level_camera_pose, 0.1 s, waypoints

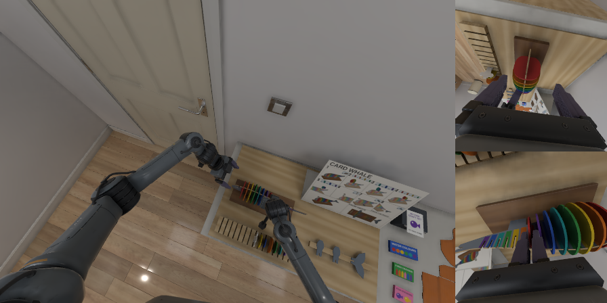R 200 896 110, 10 97 24, -93 0 37, 11. L 19 822 222, 49 85 -21, 38 1 92, 94. Base. Camera 1041, 0 92 39, 100 0 0
R550724278510597524407500537011 L505705305549585479538501592094 B500500500

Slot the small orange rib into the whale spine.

R550716275510597524407500537011 L505706305549585480537500593094
